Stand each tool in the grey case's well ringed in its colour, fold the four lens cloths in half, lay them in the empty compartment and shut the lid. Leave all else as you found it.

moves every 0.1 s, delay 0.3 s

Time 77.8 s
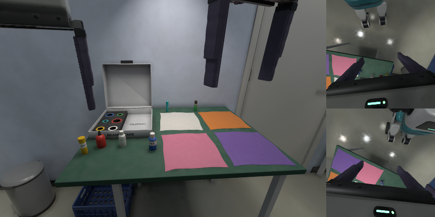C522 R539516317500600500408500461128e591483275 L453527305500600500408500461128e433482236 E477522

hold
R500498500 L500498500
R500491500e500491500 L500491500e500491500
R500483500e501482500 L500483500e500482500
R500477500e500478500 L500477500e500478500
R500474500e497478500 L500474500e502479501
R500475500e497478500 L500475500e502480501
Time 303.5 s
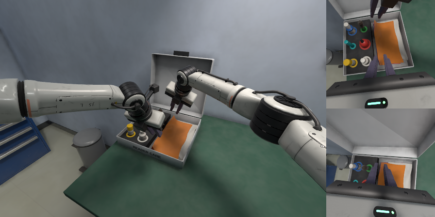C532 R518604407490587548585532459022e563547310 L496603363522587544590500456022e427526285 E490532

R500499500500500500500 L500499500
hold
hold
R503500497500499499500 L500497501501500500500
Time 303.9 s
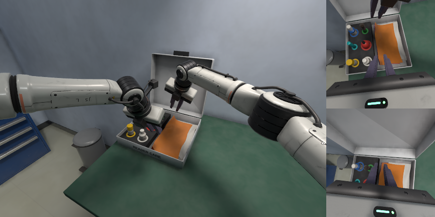C532 R518600407491588547586531459022e561545310 L496600363522587544590500456022e426524285 E490532

R509498492500499498507 L500494502502500499500
R518496485500498498500 L500488504504500498500
R525494478500496497514 L499482505505500497500
R532492473500495495500e549493491 L498477506506500497500e494496498
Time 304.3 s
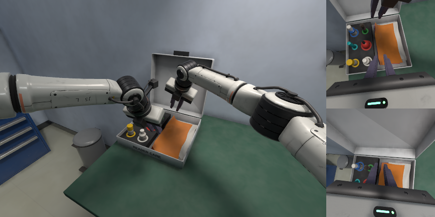C532 R518600407491587548586531459022e563545310 L496600363522587545590500456022e426524285 E490532

R535491469499494494511e549491488 L499474507507500497500e492486493
R537492467499494494500e548493484 L499473507508500496500
R537491468499494494507 L498472508508500496500
R536493469499494494500 L499473510508500496500
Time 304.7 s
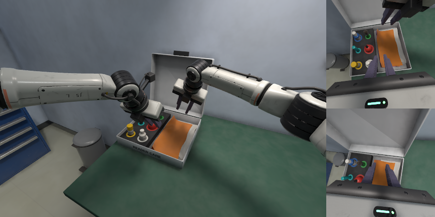C532 R529597398493587548589527464036e581543308 L495592365525582551590500456022e423521283 E490532

R534494470499494495513 L501471513509500496515
R532496472499495495500 L505470516510500495500
R530497474499496496513 L507468520511500495531
R527499476499496496500 L508466524511500495500
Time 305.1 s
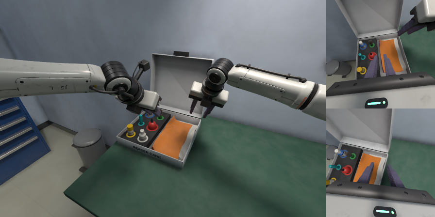C532 R544594384497588548594518472050e600541300 L495580369530574561590500456022e419517280 E490532

R526499477499496497513 L511465525512500494536
R525500478499497497500 L511466526512500494500
R525500478499497496513 L511466526512500494516e511499503
R525500478499497496500 L510465526513500494500
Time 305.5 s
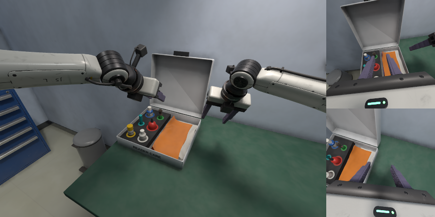C532 R558593372499588547597512479076e614541291 L498566377535561571590500456053e419515279 E490532

R526500478499497497513 L510464525513500494515
R526500478500497497500 L510465525512500494500
R525501478500497497513 L510465525512500494515
R522500480499497497500 L509469523511500494500
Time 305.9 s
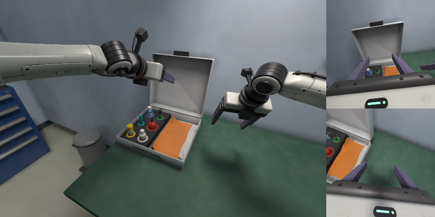C532 R569593362502588547598507484102e623541281 L503551389540544581590500456085e423515281 E490532

R519500483499497497500 L508473519510500495500
R513500488 L505481514507499497500e512505504
R508501492 L503488509505499498500e508502502
L501494504e503501501
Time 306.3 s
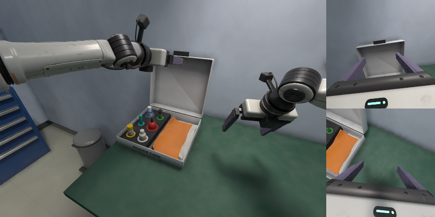C532 R579593353503588547599503488128e631542270 L507536399543526587590499456115e429518283 E490532

R501500499 Le500502500
R500500500
hold
hold
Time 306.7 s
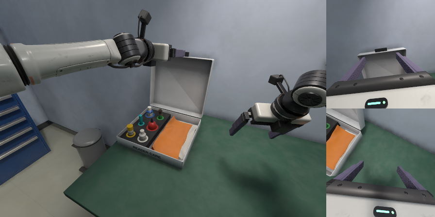C532 R583593349504588547599501490128e633542265 L509531403543518589590500456115e433520285 E490532

hold
L499500500
B500500499
R502500499 L498500500 B500500497
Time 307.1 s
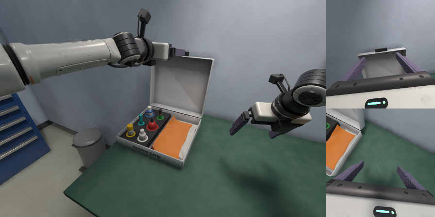C532 R583592349504588547599501490128e633542265 L508530403543518589590500457115e433520285 E490532

R503500498 L497500500 B500500495
R503500498 L496500500 B500500494
R503500498500501500500 L495500500500499500500 B500500492
R503500498 L492500500 B500500491
R503500498 L491500500500498500500 B500500490
